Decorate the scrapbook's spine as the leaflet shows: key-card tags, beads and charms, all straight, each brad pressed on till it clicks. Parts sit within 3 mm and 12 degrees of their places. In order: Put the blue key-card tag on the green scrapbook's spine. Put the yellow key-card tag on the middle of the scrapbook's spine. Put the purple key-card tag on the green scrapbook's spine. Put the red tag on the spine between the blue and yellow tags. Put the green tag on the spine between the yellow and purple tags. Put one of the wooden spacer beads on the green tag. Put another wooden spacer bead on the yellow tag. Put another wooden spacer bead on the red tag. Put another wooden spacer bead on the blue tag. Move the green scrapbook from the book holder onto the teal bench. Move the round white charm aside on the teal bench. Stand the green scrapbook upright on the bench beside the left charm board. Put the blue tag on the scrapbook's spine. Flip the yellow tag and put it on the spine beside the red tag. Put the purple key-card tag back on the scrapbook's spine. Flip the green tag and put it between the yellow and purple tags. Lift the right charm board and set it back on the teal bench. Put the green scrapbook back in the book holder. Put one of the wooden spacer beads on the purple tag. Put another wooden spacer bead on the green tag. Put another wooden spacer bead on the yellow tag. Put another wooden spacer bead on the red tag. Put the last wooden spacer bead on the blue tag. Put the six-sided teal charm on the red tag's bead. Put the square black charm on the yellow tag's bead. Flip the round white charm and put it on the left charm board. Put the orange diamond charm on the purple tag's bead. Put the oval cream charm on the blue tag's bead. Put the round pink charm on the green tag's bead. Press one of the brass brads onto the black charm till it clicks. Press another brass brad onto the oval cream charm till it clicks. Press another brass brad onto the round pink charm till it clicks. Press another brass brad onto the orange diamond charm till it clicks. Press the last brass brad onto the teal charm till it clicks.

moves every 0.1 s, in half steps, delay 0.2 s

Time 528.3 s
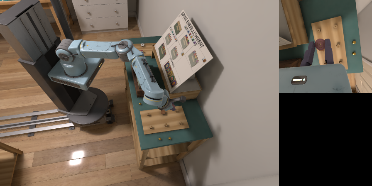C556 R556682353564577510516500401028e490647421

R436448564500490503500
R435458571501490501500
R436468577501490501500e484454574
R440480581500490500500e485466579
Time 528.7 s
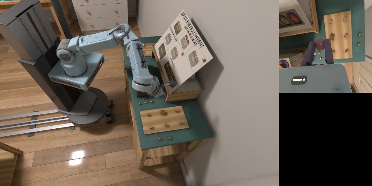C556 R542670366563576515523500403028e488633435

R441488582500490500500e482470579
R440494586500492503500
R444498585500492503500
R447500584500492500500
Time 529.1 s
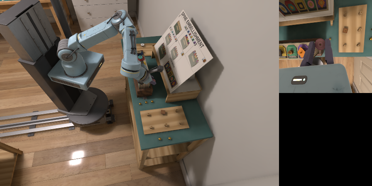C556 R528666383562576519530500405028e484624452

R448502580500492500500
R456504566
R466506553e484502550
R478508536500498500500
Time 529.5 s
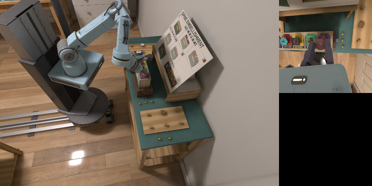C556 R517666401560576523536500407028e478619469

R488512522
R495508509
hold
hold
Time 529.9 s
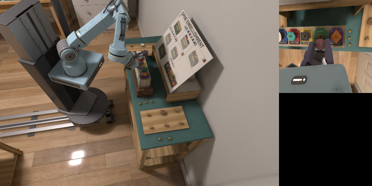C556 R513668408560576523536500407028e476620477

R513500506
R526500513
R525506512
R516510506
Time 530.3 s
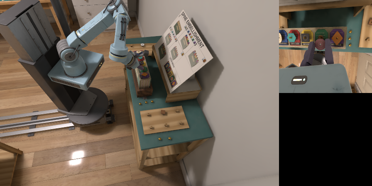C556 R514668409560576523536500407028e475620478

R507512504500500500500
R503512503
R500514500
R499516499
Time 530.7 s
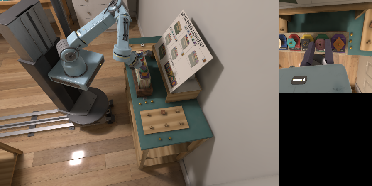C556 R517670411560577523536500407028e476622479

R500512500
R500504500
hold
hold
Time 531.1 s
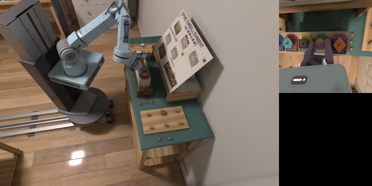C556 R518673411560577523536500407028e477623479

R500500500500500500510
R500500500500500500507
hold
hold
R500498500
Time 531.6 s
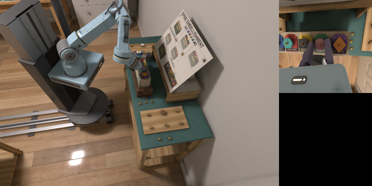C556 R517673411560577523536500407035e477623479

R500484497
R502470491
R499462475
R495462455500500500488e504480457
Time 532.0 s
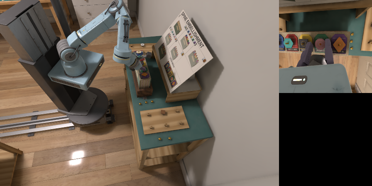C556 R517672410560577523536500407035e477622479

R490474428e513486433
R486492409e520492413
R484518404e523504407
R485538416e524518414
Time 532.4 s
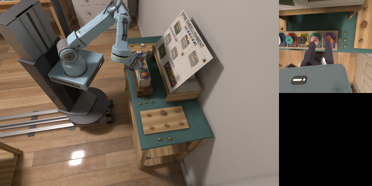C556 R516664401560577523536500407023e477618470

R488560433e529536429
R490578445
R494590462
R494594471
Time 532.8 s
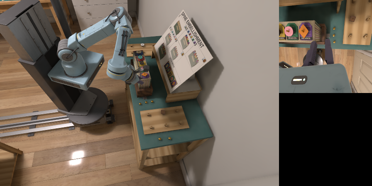C556 R513672382560576523537500407023e483622451

R495594476
R496588480e524562473
R495574485e520556478
R498558487e513542482
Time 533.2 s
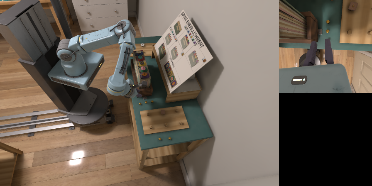C556 R512692375560576523537500407023e489634442

R498540490
R500528494501500501500
R499512499
hold
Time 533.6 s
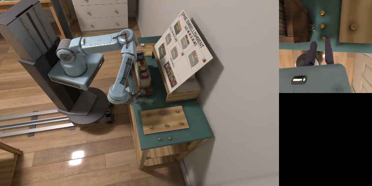C556 R512705372560576523536500407023e492643438

R500500500
hold
R501502501
R509514505
R517526508
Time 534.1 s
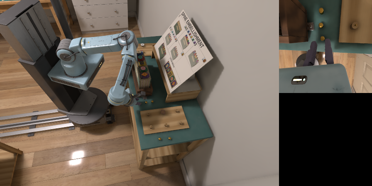C556 R512707372560577524536500407023e492644437

R516530506
R510526507
R505516507
R500508508
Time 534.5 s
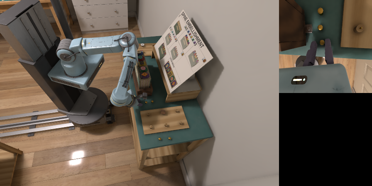C556 R514712374560577524536501407023e493648438

hold
hold
R500500500499500501476
hold
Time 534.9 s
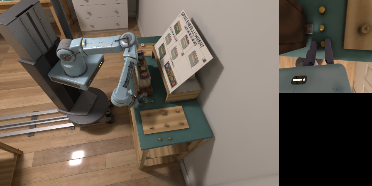C556 R515714375560577524536500407023e494649440

hold
hold
hold
hold
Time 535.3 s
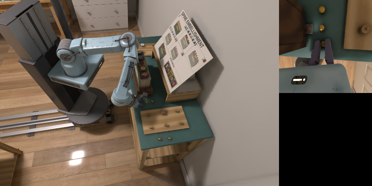C556 R515714375559577523536500407013e494649440

R500498500
R499484501
R497468503
R493448507
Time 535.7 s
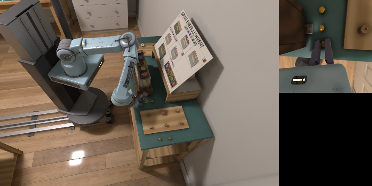C556 R515713375559577523536500407012e494649440

R489430515e487454520
R487416520e483446528
R487408523e477438531
R483406525e472434531
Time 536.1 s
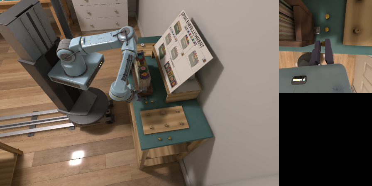C556 R513701377559577523536500407012e492642443

R483410528e469436531
R483410533e466438540
R483414542e467444548
R486428557e465452562
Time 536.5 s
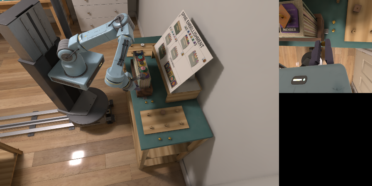C556 R509680383559577523536500407012e486627450

R485438573e461460575
R488464584e466478585
R491482592501500499500e467492595
R497496595
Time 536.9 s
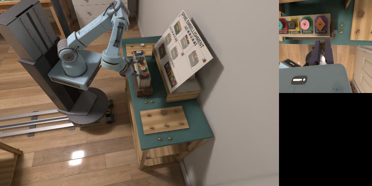C556 R506665397559577523536500407012e478617464

R504504588
R514508570
R524510551
R524510530
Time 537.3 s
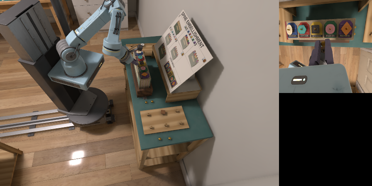C556 R506665416560577523536500407012e471616483

R521508519
R512504508
hold
hold
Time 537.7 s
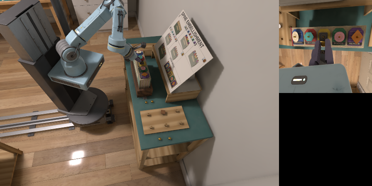C556 R510666422560577523536501407012e468619491

hold
R512498505
R522500509
R519506509e506516508
R512510505
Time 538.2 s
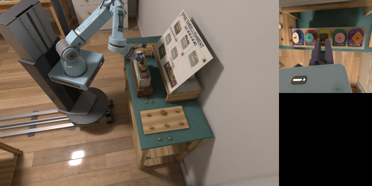C556 R511666423560577524536500407012e468619491

R506512503
R501512501
R500512500
R500512500
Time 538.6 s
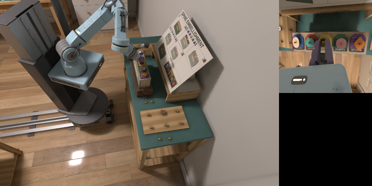C556 R514668424560577524536500407012e469622492

R500512500
R500512500
R500514500
R500516500
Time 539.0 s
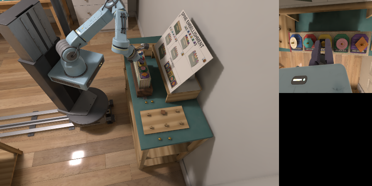C556 R514670424560576524536500407012e470623492

hold
hold
R500510500
R500504500
hold
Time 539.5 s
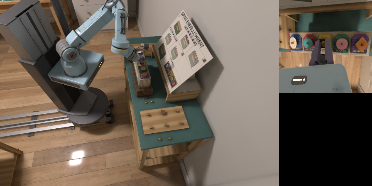C556 R514670424561576524536500407012e470623492

hold
R500500500500500500500
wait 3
R500500500500500500510
R500500500500500500507
hold
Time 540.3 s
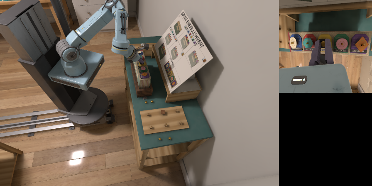C556 R514670424560576524536500407012e470623492

hold
hold
R501488499
R500474494499498501500
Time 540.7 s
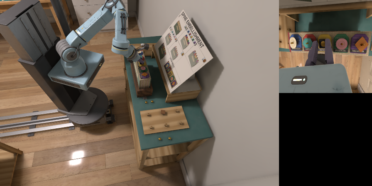C556 R515670424560576524536500407020e470623492

R499462475499496501500
R501462449500492500504
R499474424500488500500
R497490408500484500500e532482397
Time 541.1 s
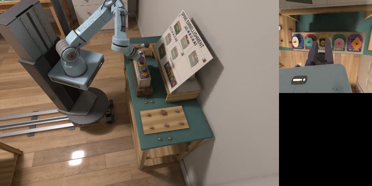C556 R514666422559577524538500407020e470620490

R497500400500482500500e533490384
R497504397500480500500e528494377
R500516402500478500500e526506380
R504536409500478500500e526522388
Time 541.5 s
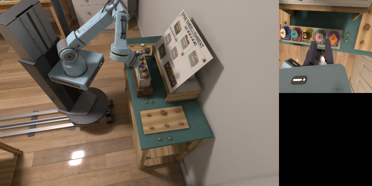C556 R514662403556577530548500412024e475615468

R511560426500478500500
R513576441500478500500
R518590460500478500500
R520596475500480500500
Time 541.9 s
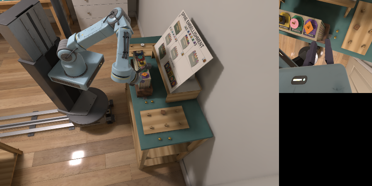C556 R515669384550577540562500422024e481619444

R521596486500484500500
R521594489500486500500e527574473
R517580491500488500500e522566479
R514566494500492500500e515552484
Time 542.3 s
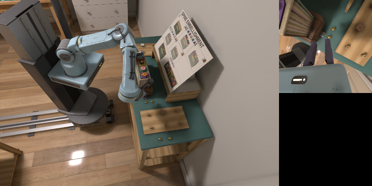C556 R519690377543577547573500432024e487633432

R511548494499496499500e509536490
R507532495e507526493
R504516498
hold
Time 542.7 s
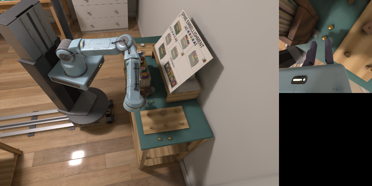C556 R523705375540577550578500437024e491645428

hold
R506514508
R512528516
R511532518
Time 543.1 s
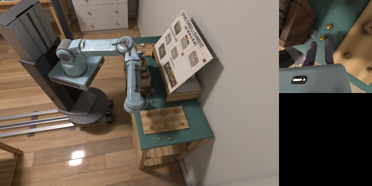C556 R523707375540577550578500437024e491647428

R505526513
R500516508
R497508506
hold
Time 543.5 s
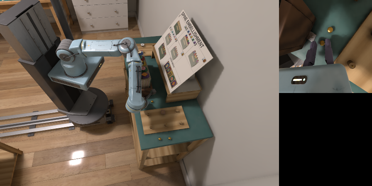C556 R525713378540577550578500437024e493651430

R497500500
R499500501501500501476
R500500500
hold
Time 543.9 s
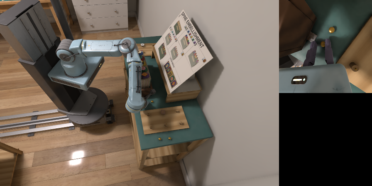C556 R525714379540577550578500437024e493651431

hold
hold
hold
R500496500
